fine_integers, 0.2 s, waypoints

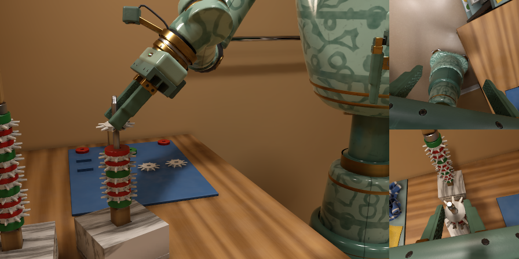R 452 -431 243, 42 -56 -72, -80 -60 0, 35. L 349 4 282, 0 0 -100, -1 -100 0, 110. Base. Camera 977 -145 393, -92 -28 -28, -29 96 1
45160,-43078,24347,23577,-11765,9586,3509,34906,433,28176,-31400,131,-7,11000,0,0,0

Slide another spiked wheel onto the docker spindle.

45101,-43122,21698,23573,-11776,9616,0,34884,416,28196,-31397,130,-8,11000,-6,5,-5
